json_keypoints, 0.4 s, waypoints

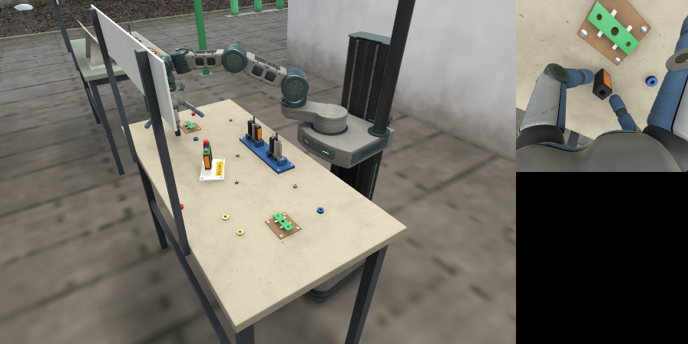R 551 -474 60, 0 0 -100, 23 97 0, 42, tips 0 -30 158, 124 0 138, 0 31 157, -124 0 138. Base. Camera 1042 828 732, -48 -66 -58, -80 60 -2
{"arm": {"points": [551.6, -474.3, 180.1, 544.2, -504.4, 60.1, 558.4, -444.1, 60.1], "thumb": [0.0, -30.3, 157.9], "index": [124.0, 0.0, 137.9], "middle": [0.0, 30.6, 157.0], "ring": [-124.2, 0.0, 138.0]}, "base": [0.0, 0.0, 0.000]}

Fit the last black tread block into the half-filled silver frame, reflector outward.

{"arm": {"points": [551.8, -474.3, 180.4, 545.9, -498.5, 60.5, 557.3, -450.1, 60.4], "thumb": [0.0, -21.8, 157.4], "index": [123.7, 0.0, 138.3], "middle": [0.0, 24.3, 157.5], "ring": [-123.5, 0.0, 138.1]}}
